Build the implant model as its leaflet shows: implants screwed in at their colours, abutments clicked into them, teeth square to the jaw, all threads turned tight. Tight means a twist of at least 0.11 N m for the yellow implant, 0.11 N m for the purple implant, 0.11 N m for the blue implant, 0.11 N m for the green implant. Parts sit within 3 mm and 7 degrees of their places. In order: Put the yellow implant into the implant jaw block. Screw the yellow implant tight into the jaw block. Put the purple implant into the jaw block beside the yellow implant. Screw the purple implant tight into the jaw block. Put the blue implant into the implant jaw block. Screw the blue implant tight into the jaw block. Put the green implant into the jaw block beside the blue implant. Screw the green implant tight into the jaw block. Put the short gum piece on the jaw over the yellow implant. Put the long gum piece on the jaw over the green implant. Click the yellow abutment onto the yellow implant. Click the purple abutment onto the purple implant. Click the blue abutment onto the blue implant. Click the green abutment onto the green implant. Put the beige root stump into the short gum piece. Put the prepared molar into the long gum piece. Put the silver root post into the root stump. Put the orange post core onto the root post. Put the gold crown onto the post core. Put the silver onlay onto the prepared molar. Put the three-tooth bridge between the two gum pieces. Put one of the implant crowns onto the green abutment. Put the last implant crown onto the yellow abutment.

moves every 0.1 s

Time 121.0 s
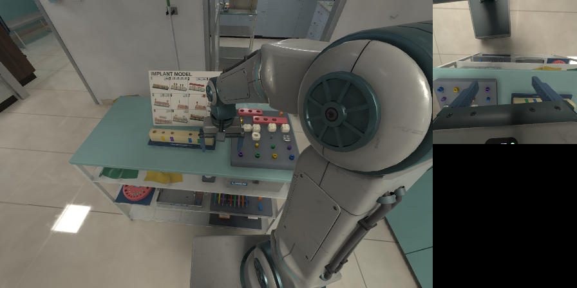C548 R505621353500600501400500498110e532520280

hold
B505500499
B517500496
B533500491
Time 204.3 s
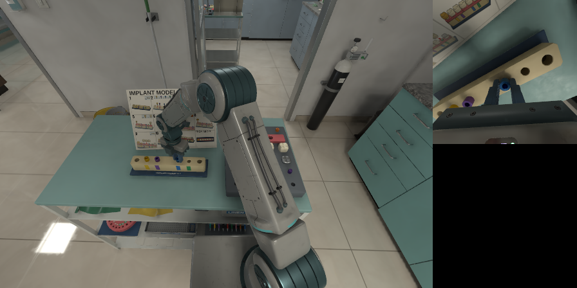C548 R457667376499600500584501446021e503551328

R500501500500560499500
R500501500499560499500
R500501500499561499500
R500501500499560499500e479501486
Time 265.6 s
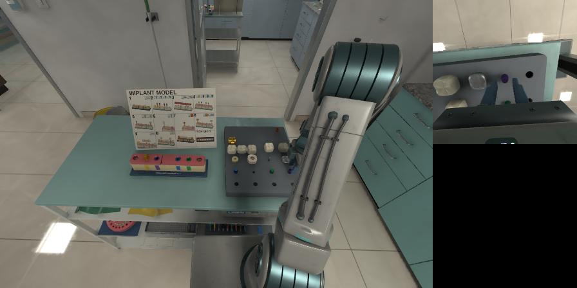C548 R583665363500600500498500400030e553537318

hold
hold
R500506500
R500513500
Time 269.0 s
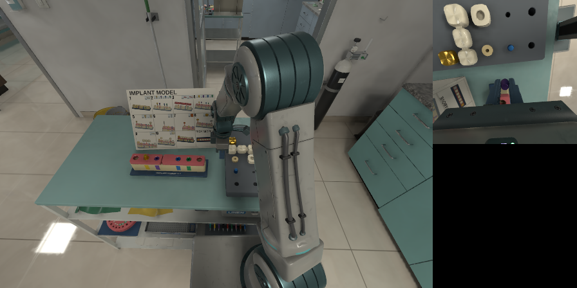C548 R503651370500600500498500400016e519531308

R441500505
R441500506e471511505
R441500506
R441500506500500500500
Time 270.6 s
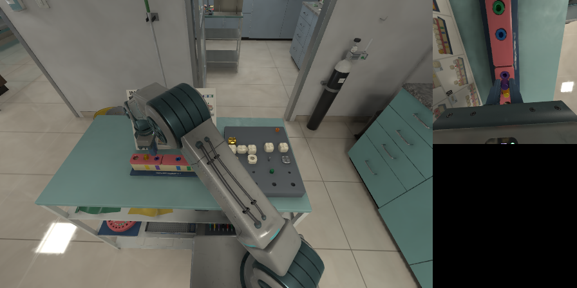C548 R433654376500600500498500400016e483555316

hold
R500509501
R500517500
R500522500
R500520500
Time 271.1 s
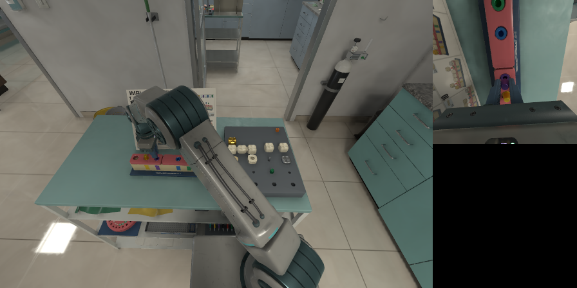C548 R433658376500600500498500400016e482557318

R501515500
R501512500
R500509500
R500509500
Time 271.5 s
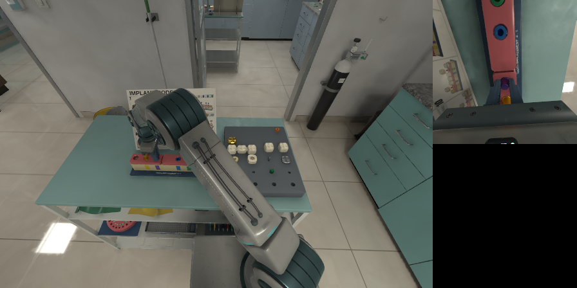C548 R433663377500600500498500400016e481559319

R500510500
hold
hold
R500505500
R500502500
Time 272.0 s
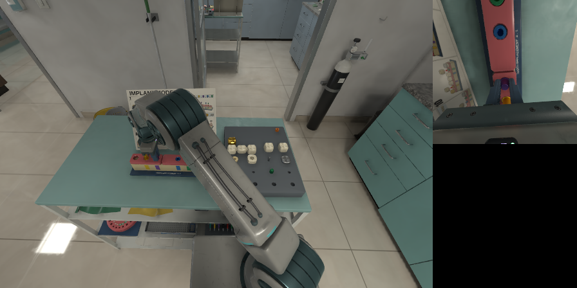C548 R433664377500600500498500400016e480559319

R500500500
R500499500
hold
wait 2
R500499500499500500514
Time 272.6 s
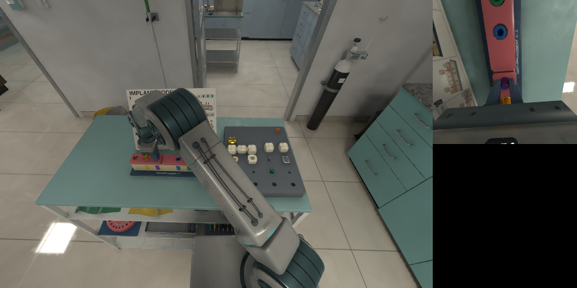C548 R433664376500600500498500400016e481559319

hold
hold
hold
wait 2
R502488500
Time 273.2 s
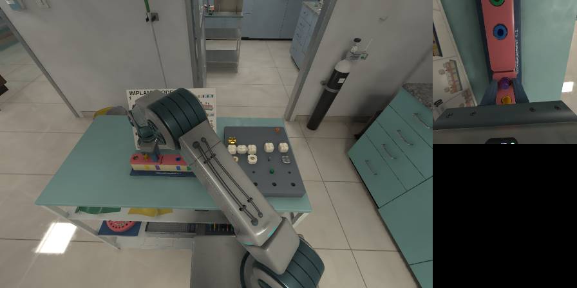C548 R433663376500600500498500400030e481559319

R507477499
R524475497
R542484494
R554493493
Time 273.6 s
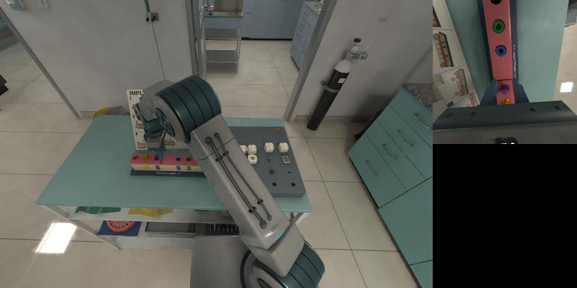C548 R444655375500600500498500400030e487551316

R557497492e526475490
R557500492e526478491
R556500492
R557499492
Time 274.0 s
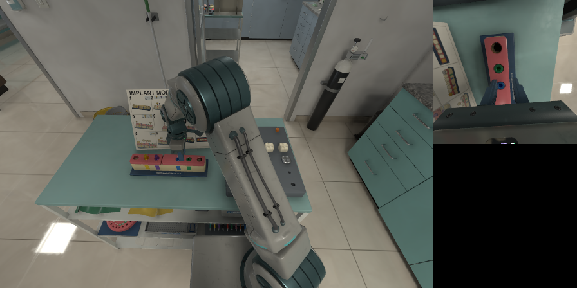C548 R464655372499600500498500400030e499541313

R557499492
R557500492
R556500492
R557500492
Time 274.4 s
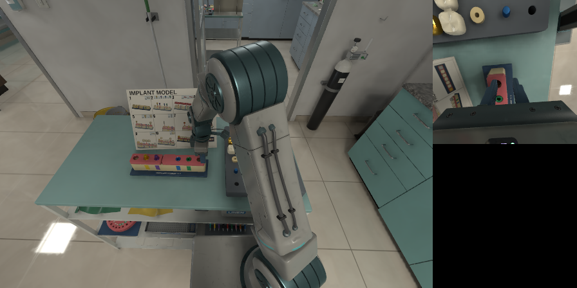C548 R486655369500600500498500400030e510535311

R556499492
R557500492
R555503492
R551511493e516497502
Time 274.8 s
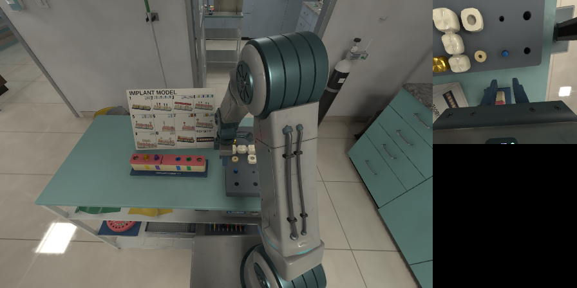C548 R509655366500600500498500400030e521531309

R543518494
R528524496
R515525498
R506517499
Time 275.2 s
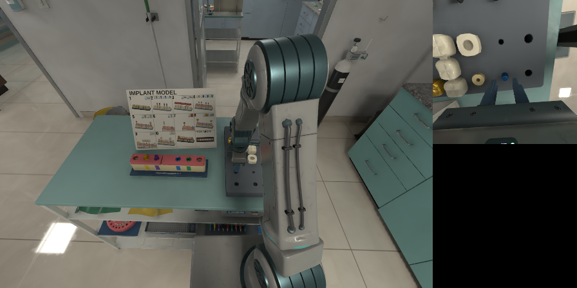C548 R522665364500600499498499400030e524533314

hold
hold
hold
hold
R500507500501501500500
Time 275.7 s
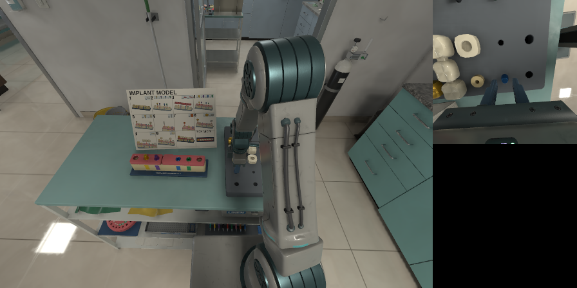C548 R522666364500600499498499400030e524534315

R500513500
R500516500
R500514501
R500510500
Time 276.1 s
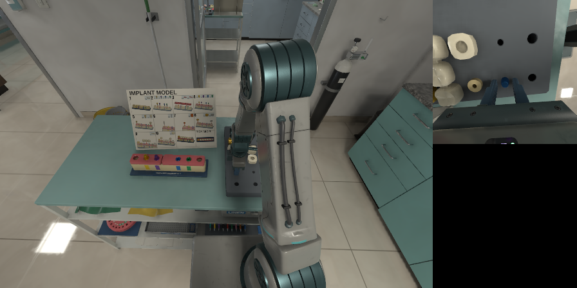C548 R522671364500600500497500400030e524537319

R500505500
hold
hold
R500500500500499500470
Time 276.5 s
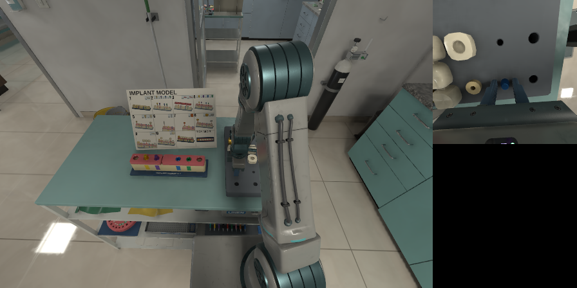C548 R522672364500600500497500400030e523537320

hold
R500500500500500500500
hold
hold
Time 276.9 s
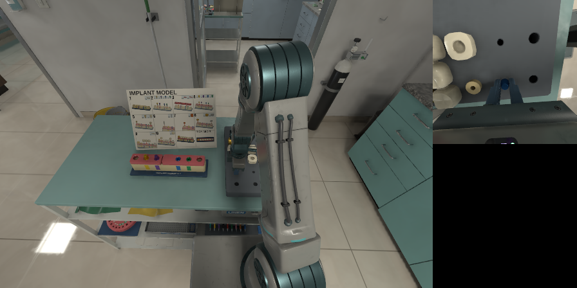C548 R522672364500600500497500400016e523537320

hold
R500488500
R498474501
R488463502
R476462504
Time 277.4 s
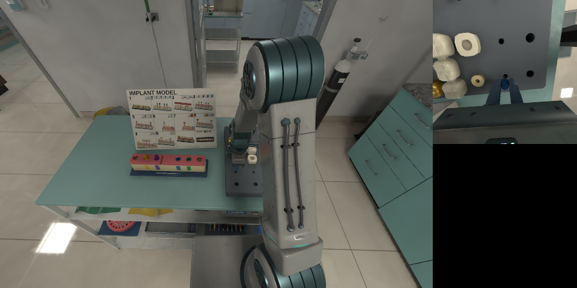C548 R521666364500600500497500400016e524533314

R461472507
R452485509
R446495510
R445499511e472510505
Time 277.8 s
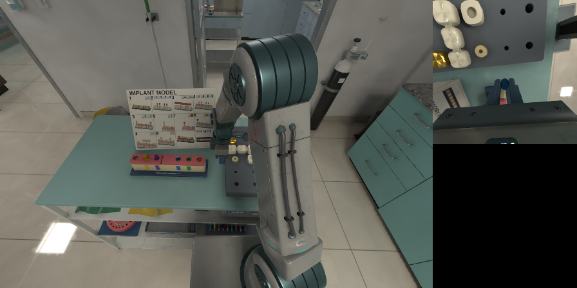C548 R503656367500600500497500400016e517532310

R444500510
R444500510
R445500510
R446501510
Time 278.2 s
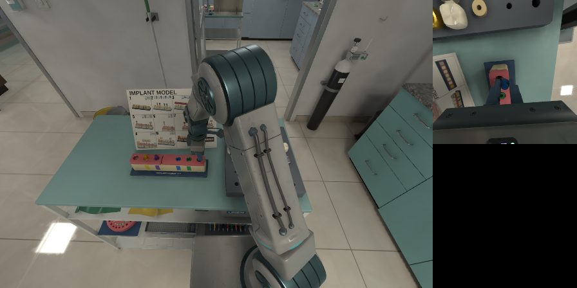C548 R481656372500600500497500400016e506537312

R446502510
R448503510
R459506508
R472509505
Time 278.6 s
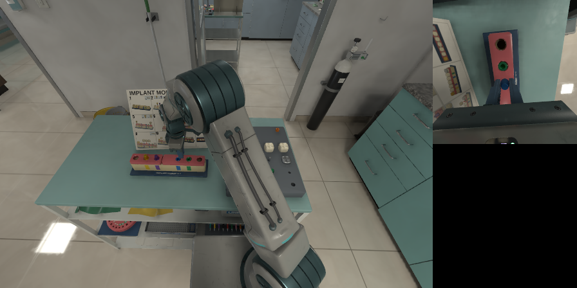C548 R461657375500600500497500400016e496544316

R486507503
R495503501
hold
hold
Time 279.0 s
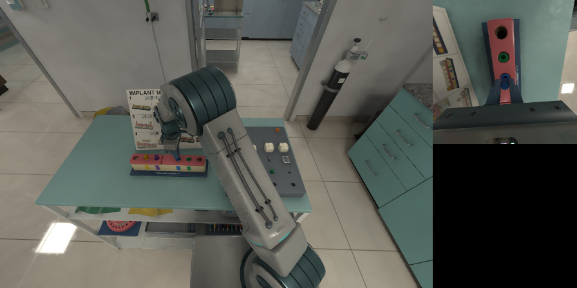C548 R457659376500600500497500400016e494547317

hold
R500507500
R501513499
R501515499
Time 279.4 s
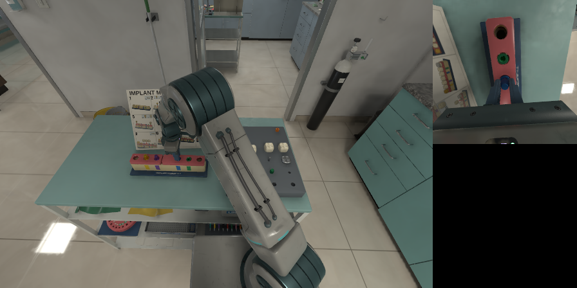C548 R457662376500600500497500400016e493548318

R500511500
R500508500
R500510500
hold
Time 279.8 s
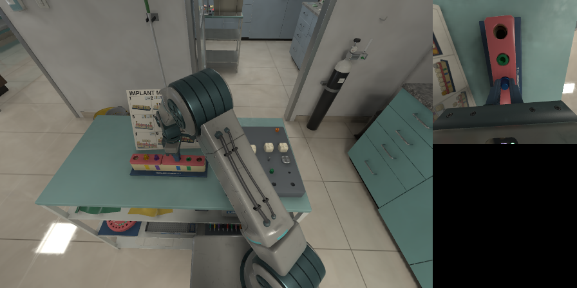C548 R457664376500600501497501400016e492549319

hold
R500509500499500499500
hold
hold
R500505500
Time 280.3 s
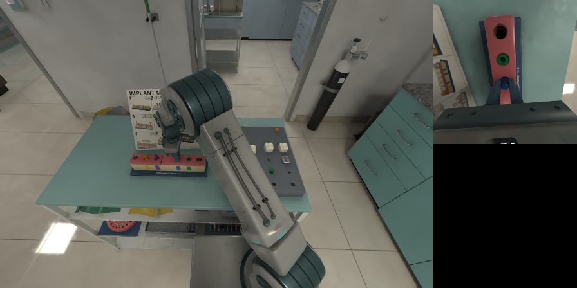C548 R456664376500600500497500400016e492549319

R500501500
R500500500
R500499500
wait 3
R500499500500500500514
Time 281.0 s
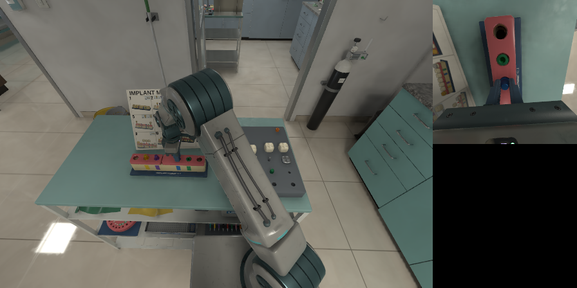C548 R457664376500600500497500400016e493549318

hold
hold
hold
hold
hold
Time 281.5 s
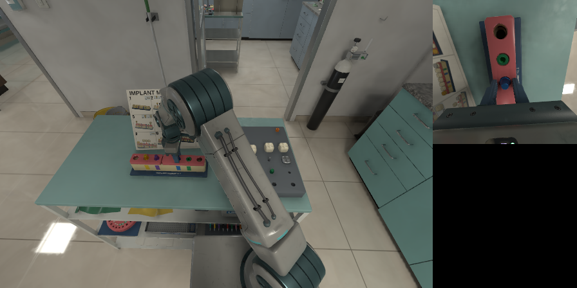C548 R457663376500600500497500400030e493549318

R503487500e502494494
R508476499e508487489
R526475497e518481488
R545485494e526479491
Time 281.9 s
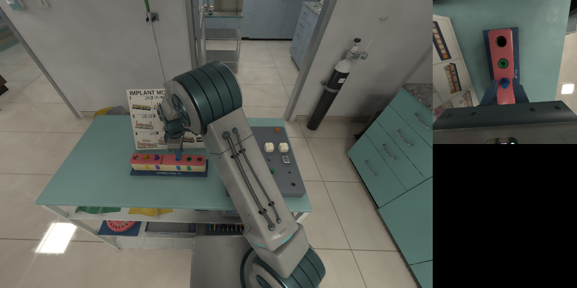C548 R461656375500600501497501400030e496544315

R557494494e529480493
R558497493e529483494
R558500493e528485495
R559500493499500500500e528487495
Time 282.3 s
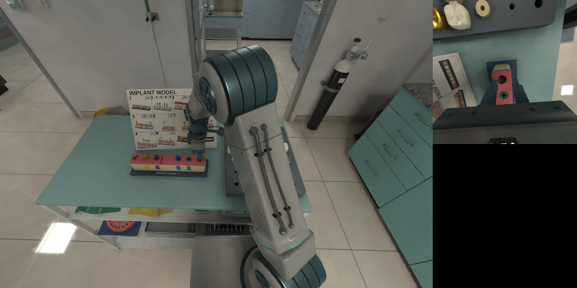C548 R484655373500600500497500400030e508537312

R559500493e527488496
R559499493e527489495
R559499493500500500500e526490495
R559500493
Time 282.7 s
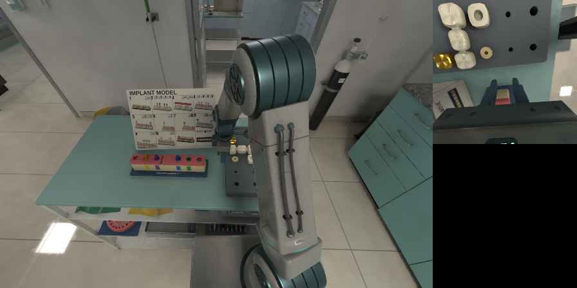C548 R510655369500600500497500400030e519532311

R558500493
R558500493
R558500494
R559500493
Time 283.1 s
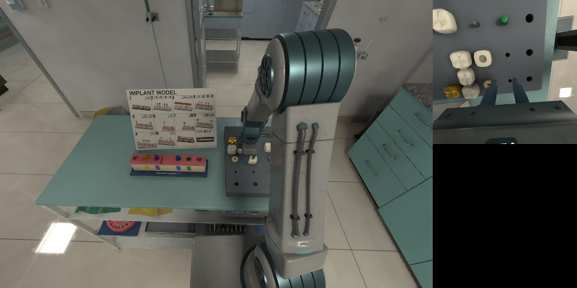C548 R533655367500600500497500400030e529530309

R559500494
R558502493500500500500
R553509494
R546517495
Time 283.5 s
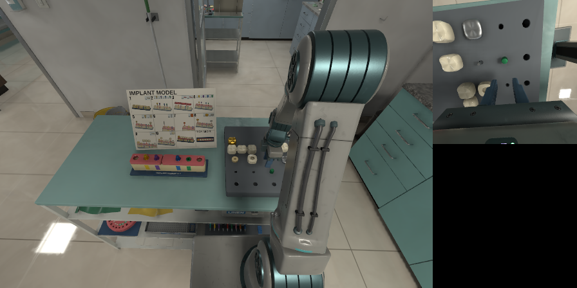C548 R556657364500600500497500400030e539530310

R532524496
R517526498e508512520
R506518499
R501507500
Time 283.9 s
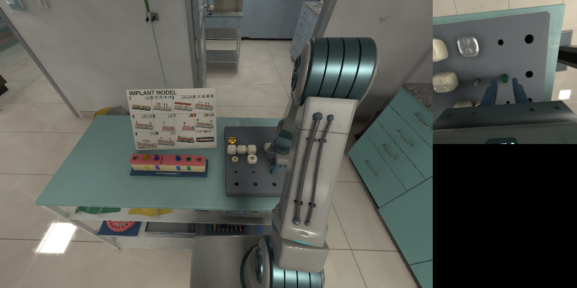C548 R563666363500600499497499400030e544535317

hold
hold
hold
R500506500
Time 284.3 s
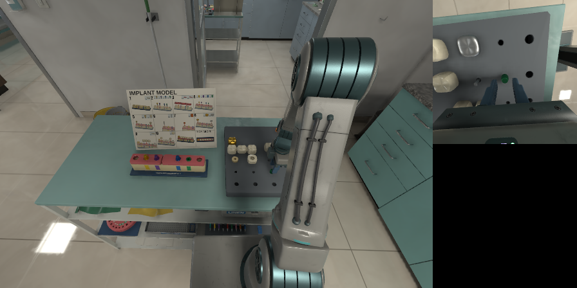C548 R563666363500600500497500400030e543535317

R500513500
R500517500
R500515501
R500510500
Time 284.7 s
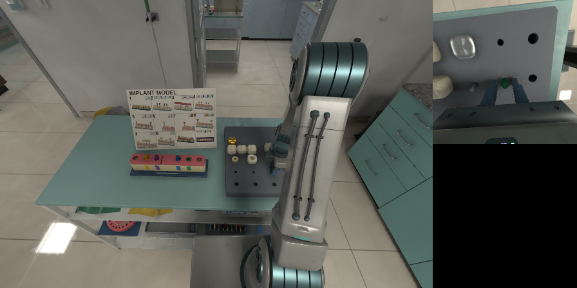C548 R562672363500600499497499400030e545537321

hold
R500501500
hold
R500500500500500500470
R500500500
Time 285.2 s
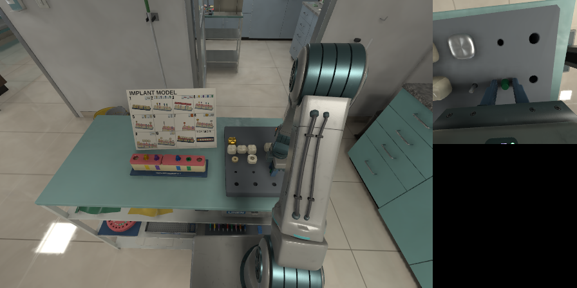C548 R562672363500600500497500400022e545538322

hold
hold
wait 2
R500486500
R498471500
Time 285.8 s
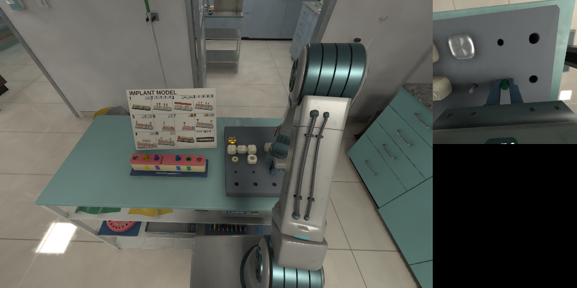C548 R562671363500600499497499400016e545537321

R491456501
R481453502
R466462505
R452476506
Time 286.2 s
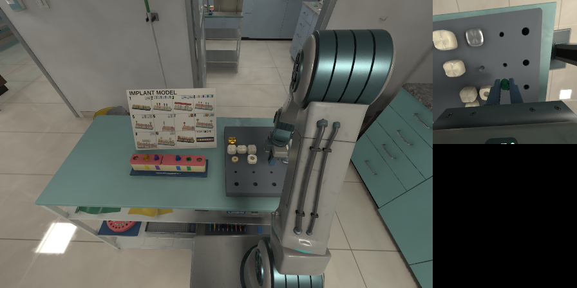C548 R558655364500600500497500400016e539529308

R442490507
R439497508
R440500508e475503502
R440500508
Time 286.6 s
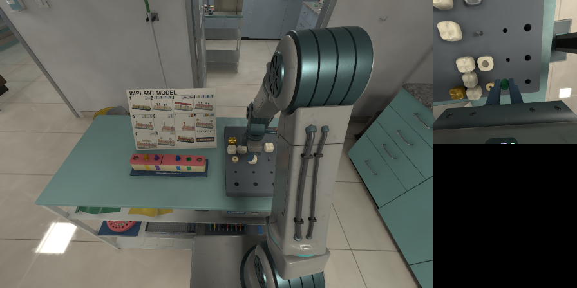C548 R532651367500600500497500400016e530529307

R439500507
R439500507
R440500508
R440500508
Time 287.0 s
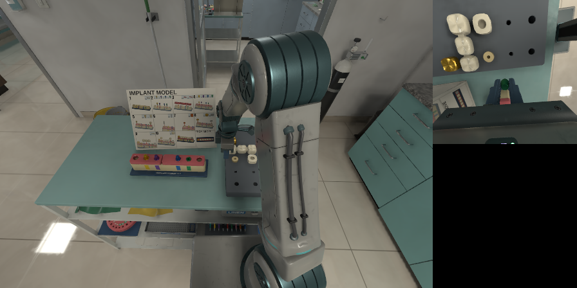C548 R508651370500600500497500400016e520531309

R440500508
R440500507
R440501508e469513507
R443503507
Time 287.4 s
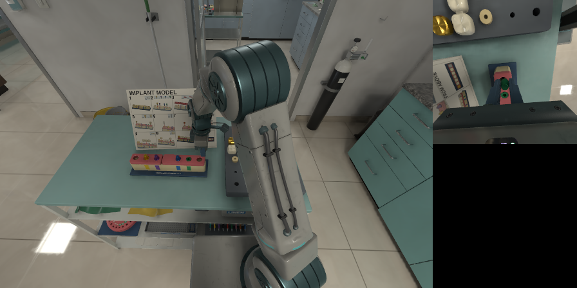C548 R483651373500600500497500400016e509536312

R453507506
R468510504
R484507503
hold
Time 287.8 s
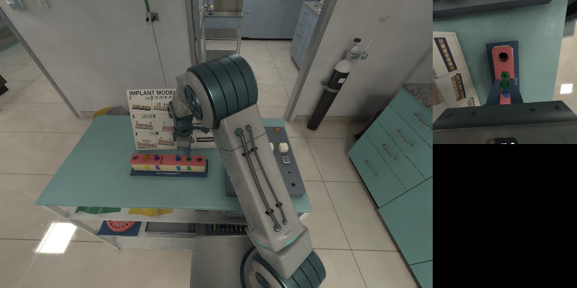C548 R469654375500600500497500400016e501541314

hold
hold
R500500500
R500505500
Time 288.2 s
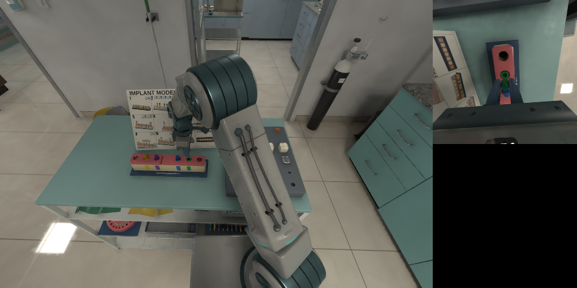C548 R469654375499600500497500400016e501541315

R501513500
R501520500
R501521500
R500517499
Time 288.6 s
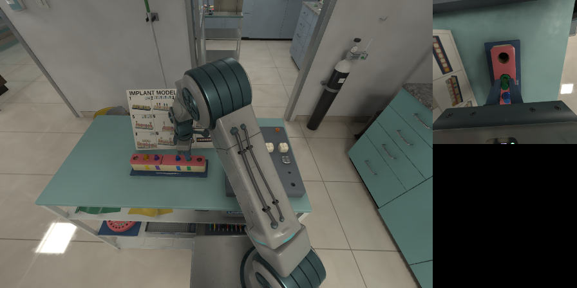C548 R469661375500600500497500400016e500544317

R500512500
R500509500
R500508500
R500510500
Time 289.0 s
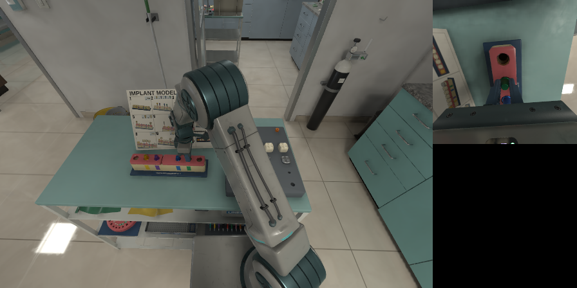C548 R469664376499600500497500400016e499545319

hold
R500509500
hold
hold
R500505500
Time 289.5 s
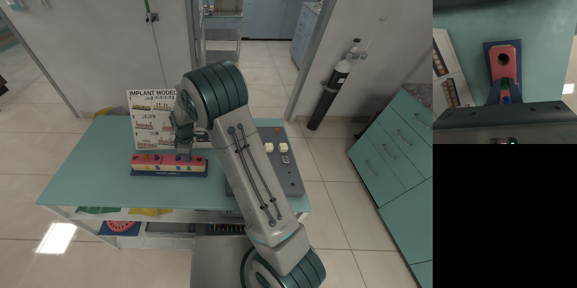C548 R469664376499600500497500400016e499545319

R500502500
R500500500
R501499500
hold
R500499500499500499500
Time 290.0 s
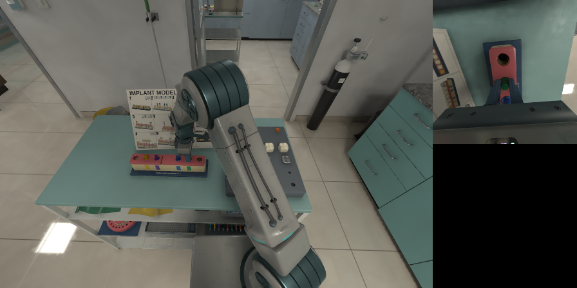C548 R469664375499600500497500400016e499545319

hold
hold
R500499500500500500514
hold
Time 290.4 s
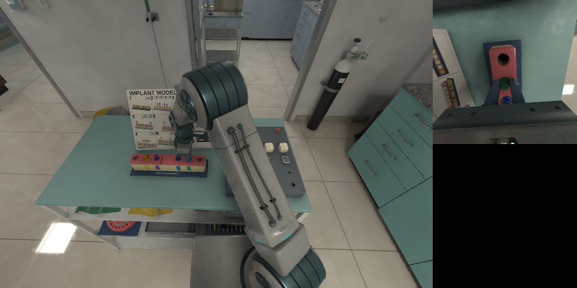C548 R469664375500600500497500400031e499545319

hold
hold
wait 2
R501488500
R505478500
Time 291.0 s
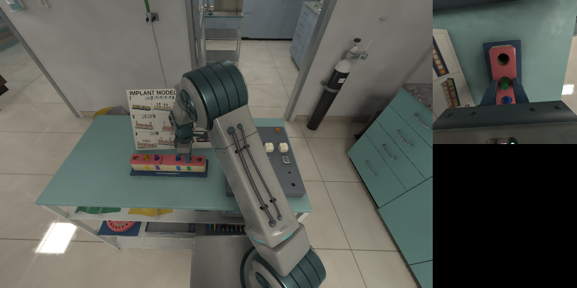C548 R469663375500600500497500400030e499544318

R521476502
R539484503
R551492505
R553497505499500501506
